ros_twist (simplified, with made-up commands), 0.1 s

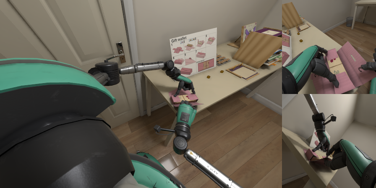R 449 123 62, 75 27 -60, 56 23 80, 7, tips 15 31 124, 16 62 126, 6 44 75, -9 40 66, -22 39 60. L 559 158 38, -25 -36 -90, -79 61 -3, 78, tips 14 17 119, 15 -108 123, 7 -43 75, -10 -40 66, -21 -39 60. Base. Head 45 45. Camera 101 57 515, 43 50 -75, 70 -71 -7

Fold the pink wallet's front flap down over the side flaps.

right_twist: {linear: {x: 0.045, y: 0.045, z: 0.049}, angular: {x: 0.39, y: 0.18, z: -0.20}}
right_gripper: {position: 0.007}
right_thumb: {thumb_x: 0.000, thumb_y: 0.000, thumb_z: 0.000}
right_index: {index_x: 0.000, index_y: 0.000, index_z: 0.000}
right_middle: {middle_x: 0.000, middle_y: 0.000, middle_z: 0.000}
right_ring: {ring_x: 0.000, ring_y: 0.000, ring_z: 0.000}
right_little: {little_x: 0.000, little_y: 0.000, little_z: 0.000}
left_twist: {linear: {x: 0.000, y: 0.000, z: 0.000}, angular: {x: 0.00, y: 0.00, z: 0.00}}
left_gripper: {position: 0.075}
left_thumb: {thumb_x: 0.000, thumb_y: 0.000, thumb_z: 0.000}
left_index: {index_x: 0.000, index_y: 0.000, index_z: 0.000}
left_middle: {middle_x: 0.000, middle_y: 0.000, middle_z: 0.000}
left_ring: {ring_x: 0.000, ring_y: 0.000, ring_z: 0.000}
left_little: {little_x: 0.000, little_y: 0.000, little_z: 0.000}
cmd_vel: {linear: {x: 0.000, y: 0.000}, angular: {z: 0.00}}
head: {pan: 0.00, tilt: 0.00}
